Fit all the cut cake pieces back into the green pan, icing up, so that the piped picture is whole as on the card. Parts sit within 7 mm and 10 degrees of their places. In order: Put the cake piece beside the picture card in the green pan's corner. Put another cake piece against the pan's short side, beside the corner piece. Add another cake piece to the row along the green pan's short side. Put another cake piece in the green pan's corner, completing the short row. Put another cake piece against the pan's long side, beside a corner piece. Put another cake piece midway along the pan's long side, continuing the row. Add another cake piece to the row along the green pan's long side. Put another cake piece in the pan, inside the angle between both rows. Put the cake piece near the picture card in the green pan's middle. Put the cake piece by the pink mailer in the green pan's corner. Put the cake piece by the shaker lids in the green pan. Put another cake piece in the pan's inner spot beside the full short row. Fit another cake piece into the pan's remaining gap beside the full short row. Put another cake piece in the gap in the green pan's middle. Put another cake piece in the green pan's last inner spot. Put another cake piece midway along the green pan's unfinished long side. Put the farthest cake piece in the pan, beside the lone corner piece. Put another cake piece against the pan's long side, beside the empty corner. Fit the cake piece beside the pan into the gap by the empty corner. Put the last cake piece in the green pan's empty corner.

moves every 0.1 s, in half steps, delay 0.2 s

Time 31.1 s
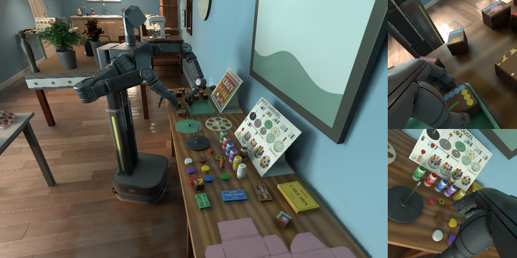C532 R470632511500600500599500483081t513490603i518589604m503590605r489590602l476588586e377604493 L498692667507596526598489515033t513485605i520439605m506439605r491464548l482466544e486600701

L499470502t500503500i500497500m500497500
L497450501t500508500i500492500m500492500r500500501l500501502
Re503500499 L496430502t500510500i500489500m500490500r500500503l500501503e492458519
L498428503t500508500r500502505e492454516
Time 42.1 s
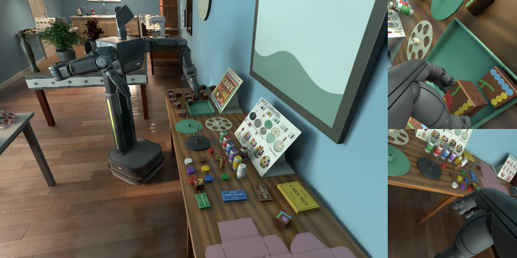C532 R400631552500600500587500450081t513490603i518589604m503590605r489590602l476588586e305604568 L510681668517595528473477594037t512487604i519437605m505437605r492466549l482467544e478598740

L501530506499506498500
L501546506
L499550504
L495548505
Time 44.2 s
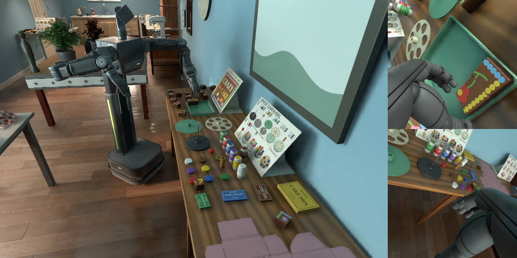C532 R400632552500600500587500450081t513490603i518589604m503590605r489590602l476588586e305604568 L509679675517595527473479594053t512494604i520429605m505428605r492466551l482467546e475597748

L505492637497480512500r500501502l501500501
L504498641497480512500r500500502l501500501
L505500643497480514500r500500502l500500501
L506500643495480513500l500500501
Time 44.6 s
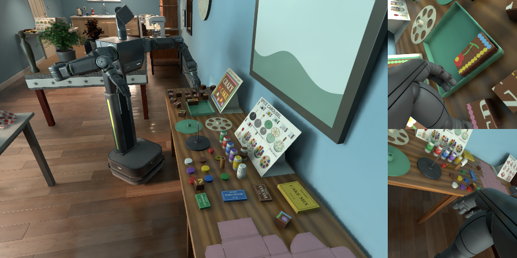C532 R400631553500600500587500450081t513490603i518589604m503590605r489590602l476588586e306605568 L510676701506596526463478590055t512495604i520427605m505427605r492466555l482467548e466596766

L506500643495480511500l500500501
L504508643495480511500l500500501
L504520641495480511500
L504536632495482511500l500500501
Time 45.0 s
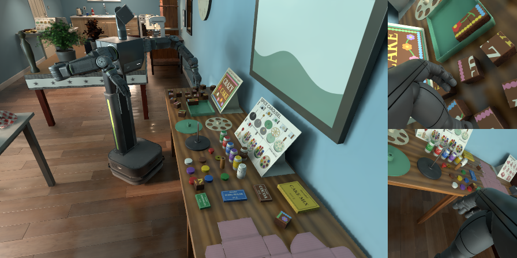C532 R400631553500600500587500450081t513490603i518589604m503590605r489590602l476588586e306605568 L510677726496597522454479586055t512495604i520427605m505427605r492466556l482467549e453598779

L505544620496484509500
L503544591499486506500
L502534562499490504500
L500520533
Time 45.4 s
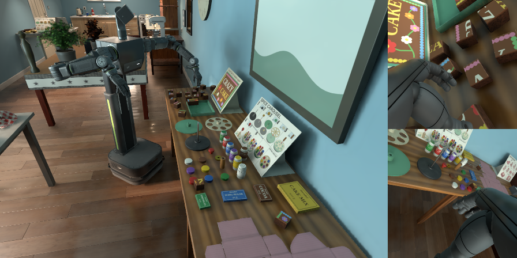C532 R400631553500600500587500450081t513490603i518589604m503590605r489590602l476588586e306604567 L511685745489598519447478582055t512495604i520427605m505427605r492466556l482467550e448599783

hold
hold
L498500501
hold
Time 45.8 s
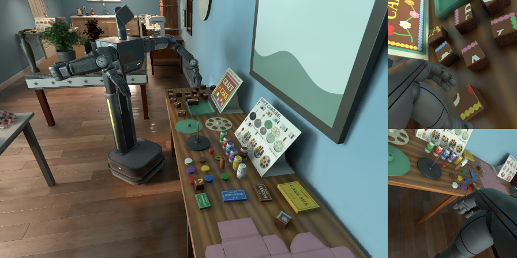C532 R400631553500600500587500450081t513490603i518589604m503590605r489590602l476588586e306604568 L511686748488598519446478581055t512495604i520427605m505427605r492466556l482467550e448599783

L498502500
L496520499
L495540497500498500500
L495546497
L496540499
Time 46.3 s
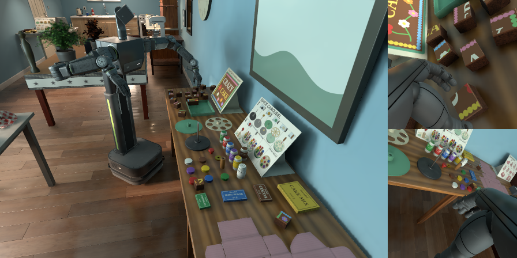C532 R400631553500600500587500450081t513490603i518589604m503590605r489590602l476588586e306604568 L511690747488597519446478581055t512495604i520427605m505427605r492466556l482467550e449599782

L496524501
hold
hold
hold
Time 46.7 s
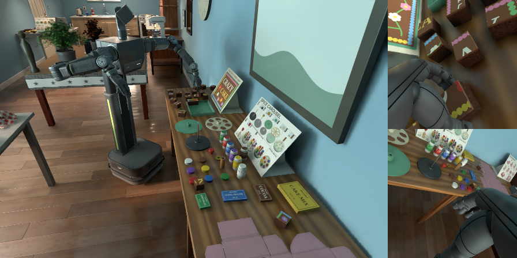C532 R400631553500600500587500450081t513490603i518589604m503590605r489590602l476588586e306605568 L510695747488597519445478581055t512495604i520427605m505427605r492466556l482467550e452601780

hold
Lt501496500i500504500m500503500
Lt501494500i500506500m500505500
Lt500494500m500505500
Lt500494500i500505500m500505500
Li500505500m500505500
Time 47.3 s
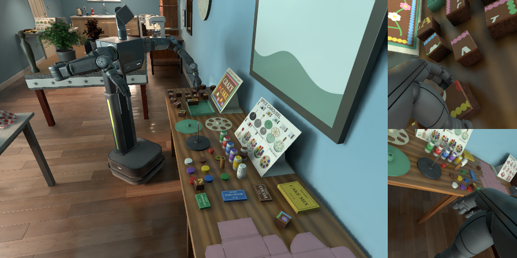C532 R400631553500600500587500450081t513490603i518589604m503590605r489590602l476588586e306605568 L510695747488597519446478581048t513491604i520431605m505430605r492466556l482467550e452601780

Lt500496500m500505500
Lt500499500i500500501m500501500
Lt500494500i500501500m500501499r500500499l501500499
L498494500t501490499i500503500m500502499r500500497l501500498
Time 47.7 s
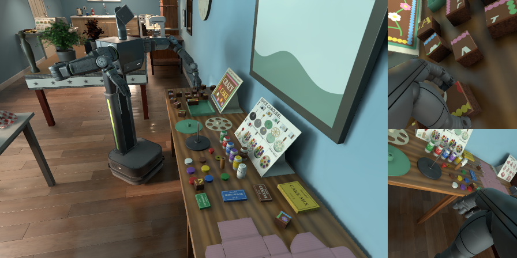C532 R400631553500600500587500450081t513490603i518589604m503590605r489590602l476588586e306605568 L510695747488597519446478581042t512489604i520434606m505434605r492466556l482467550e452601780

L500476500t501491499m500503499
L500452498t501492499i500505499m500505499l500500498
L500418492i500506499m500506499r500500498l500500498
L501398480500502500500t500493499r500500498
L503398453500506502500r500500498l500500498
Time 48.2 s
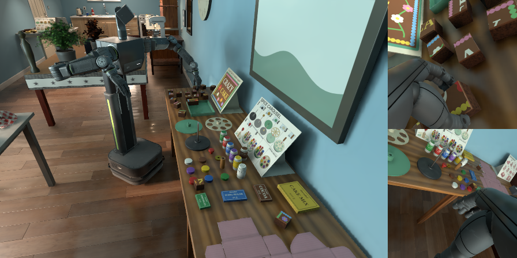C532 R400631553500600500587500450081t513490603i518589604m503590605r489590602l476588586e306605568 L511690747488598519446478581039t513486604i520435605m505435605r492466553l482467548e449599783

L508416424500510502500
L513448392500516502500t500492499m500503499r500500498l500500498
L516476368500518500500e570490449
L517492356500520500500
